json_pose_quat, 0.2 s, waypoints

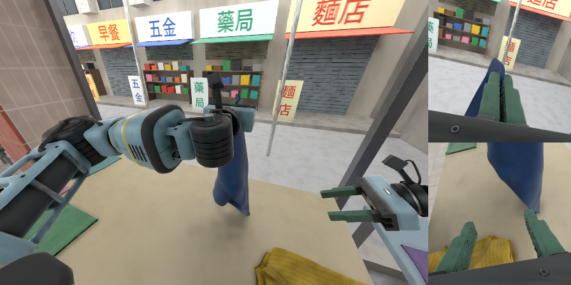R 490 -161 1111, 1 86 -50, 100 0 1, 59. L 565 108 1327, 100 0 8, 0 -100 1, 3. Base. Head 20 28. Camera 152 31 1424, 83 30 -47, 34 -94 0
{"right": {"position": [0.490, -0.161, 1.111], "rotation": [0.350, -0.613, -0.613, -0.355], "gripper": 0.059}, "left": {"position": [0.565, 0.108, 1.327], "rotation": [0.004, 0.678, 0.003, 0.735], "gripper": 0.003}, "base": [0.000, 0.000, 0.000], "head": [0.347, 0.489]}

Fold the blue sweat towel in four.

{"right": {"position": [0.490, -0.161, 1.112]}, "left": {"position": [0.565, 0.108, 1.328], "rotation": [0.004, 0.678, 0.002, 0.735], "gripper": 0.005}}
